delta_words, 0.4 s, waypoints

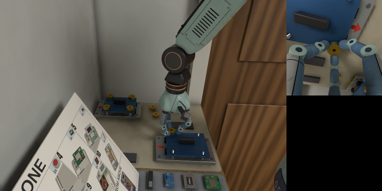R 103 466 582, 1 100 0, -95 1 30, 22, tips 0 -19 146, 17 9 146, -16 10 146. Base. Camera 519, 1 50 86, 100 -2 0

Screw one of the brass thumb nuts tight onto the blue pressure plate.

R away 1 cw 54 close 15t500511495i487494493m513489493 B500500500
